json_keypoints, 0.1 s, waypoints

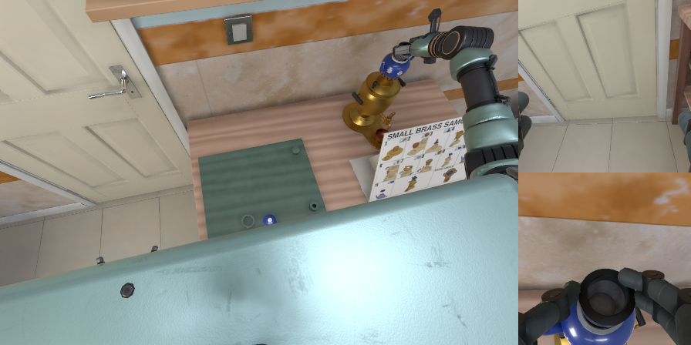R 655 -621 364, 77 -17 -62, -6 -98 19, 37, tips 0 -28 146, 12 20 145, -12 32 147. L 251 373 104, 88 21 -42, 8 -95 -30, 126, tips 0 75 145, 12 -74 147, -12 -74 147. Base. Camera 110 -14 867, 40 -9 -91, -22 -98 0
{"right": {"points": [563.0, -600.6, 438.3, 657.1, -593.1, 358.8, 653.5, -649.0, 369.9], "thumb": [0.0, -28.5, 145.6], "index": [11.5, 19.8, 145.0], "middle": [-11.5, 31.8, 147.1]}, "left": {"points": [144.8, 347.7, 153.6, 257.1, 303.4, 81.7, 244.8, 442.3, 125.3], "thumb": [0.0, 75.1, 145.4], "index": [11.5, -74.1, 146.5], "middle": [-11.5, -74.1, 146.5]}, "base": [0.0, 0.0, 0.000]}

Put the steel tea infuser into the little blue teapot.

{"right": {"points": [563.9, -602.1, 426.4, 655.6, -599.9, 346.0, 653.5, -642.4, 354.2], "thumb": [0.0, -24.5, 144.6], "index": [11.5, 22.8, 146.0], "middle": [-11.5, 22.8, 145.1]}, "left": {"points": [144.2, 348.6, 153.2, 256.5, 304.0, 81.5, 244.7, 442.8, 125.3]}, "base": [0.1, 0.0, -0.001]}
